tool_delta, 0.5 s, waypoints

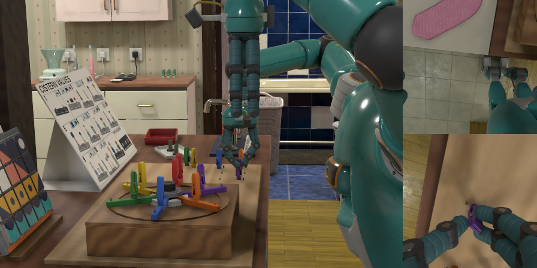R 94 404 1594, 1 100 0, -98 1 -22, 5, tips 0 -10 147, 12 13 147, -12 11 147. L 60 142 925, 0 100 0, 5 0 100, 126, tips 0 75 145, 12 -74 147, -12 -74 147. Base. Camera 466, 0 20 98, 100 2 0

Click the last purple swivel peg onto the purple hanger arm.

R500500480500500500495t500521488i500483493m500486493
